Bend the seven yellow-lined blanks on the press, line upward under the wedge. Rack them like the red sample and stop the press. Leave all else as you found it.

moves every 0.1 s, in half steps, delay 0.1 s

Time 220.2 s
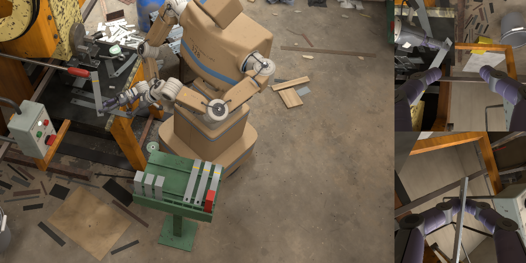C556 R396902549411518457532458415000t500495645i500507646e449880631 L440864524436575518478504403046t500532646i500469647e528826494

R477506538467520493500e550522500 L512520521483534487500e502474496
R477506536467520493500e550520494 L512520521483532487500e498480500
R477504536467520495500e549518490 L510520521485532489500e498478502
R479504536468520497500e549514486 L509520517485532489500e500474500
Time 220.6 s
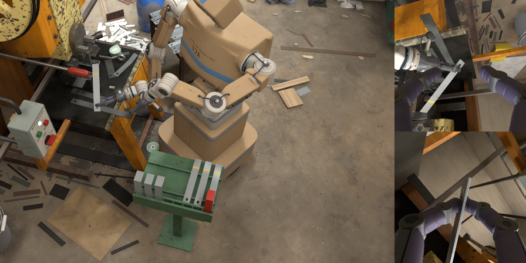C556 R391902557407514467517436425000t500495645i500507646e459885634 L444868529448583522455495411046t500532646i500469647e526819496

R479506536468520497500e539510483 L507518515487528491500e500480502
R477506536467522495500 L505514514489520493500
R477506536467522495500e530504476 L501512510494514494500
R477504536470522496500e530502476 L498506504496508496500
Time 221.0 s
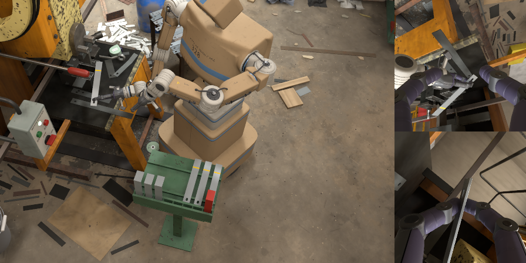C556 R387903566403510479504419442000t500494645i500507646e465887632 L446872532457587523439491421046t500532646i500469647e523814500

R479506534470520496500
R479506534470520496500 L496504500
R480504530474518498500
R484504521480514498500
